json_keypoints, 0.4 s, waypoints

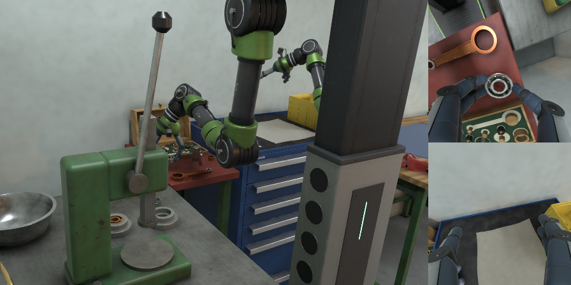R 627 -299 1192, 76 -9 -64, -12 -99 0, 126, tips 0 -75 146, 12 74 147, -12 74 147. L 478 267 956, -1 -2 -100, 44 90 -3, 38, tips 0 28 145, 12 -27 147, -12 -27 146. Base. Camera -764 840 1489, 80 -50 -33, -51 -86 6
{"right": {"points": [535.4, -287.8, 1269.5, 635.2, -226.3, 1192.2, 618.1, -371.4, 1192.6], "thumb": [0.0, -74.9, 145.6], "index": [11.5, 73.7, 146.7], "middle": [-11.5, 73.7, 146.7]}, "left": {"points": [479.4, 269.6, 1076.4, 490.9, 292.8, 955.7, 465.6, 240.6, 957.2], "thumb": [0.0, 27.9, 144.9], "index": [11.5, -27.3, 146.6], "middle": [-11.5, -27.1, 146.4]}, "base": [0.0, 0.0, 0.000]}

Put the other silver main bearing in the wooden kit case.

{"right": {"points": [536.0, -287.9, 1269.1, 635.8, -226.4, 1191.8, 618.7, -371.5, 1192.2], "index": [11.5, 73.6, 146.8], "middle": [-11.5, 73.6, 146.8]}, "left": {"points": [641.0, 215.9, 1085.3, 649.8, 231.9, 964.8, 629.1, 194.1, 965.9], "thumb": [0.0, 13.1, 140.0], "index": [11.5, -14.2, 143.5], "middle": [-11.5, -14.8, 142.9]}}
